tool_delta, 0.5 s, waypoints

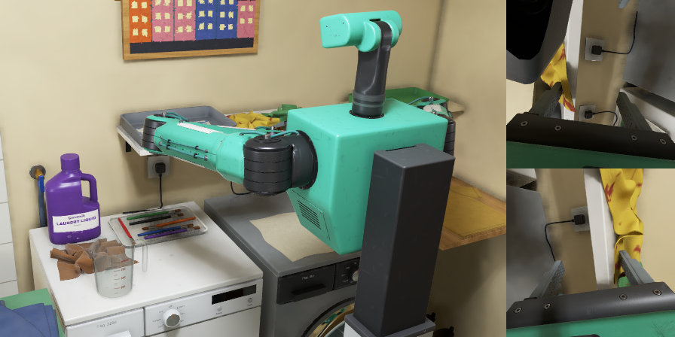R 125 704 2013, -55 41 73, -24 -91 33, 86. L 22 704 1912, -31 41 86, 13 91 -38, 85. Base. Camera 991, 2 38 93, 100 -5 0

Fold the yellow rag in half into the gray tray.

R502489483501500500499 L500502501499500500499 B500500500
